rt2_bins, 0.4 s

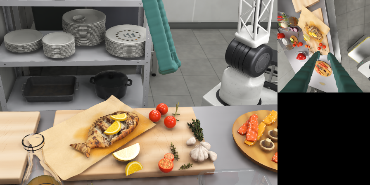R 733 31 157, 12 49 -86, -85 -39 -34, 48. Camera 1387 453 573, -65 -52 -55, -64 77 4

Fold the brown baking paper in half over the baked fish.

0 154 91 120 66 115 160 242
